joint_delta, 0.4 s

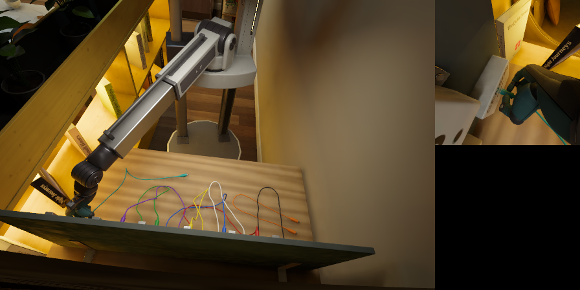R joints 38 80 290 -4 -51 79, 749 -524 52, 55 26 -80, -16 -90 -40, 0, tips 18 36 105, 19 58 103, 7 33 70, -7 28 64, -17 31 56. Torso joints 705. Base. Camera 1011 -161 899, -57 15 -81, 12 99 9

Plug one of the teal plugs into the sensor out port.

R500499499500500500505t499491499i498509501m500500505r499499504l500500505
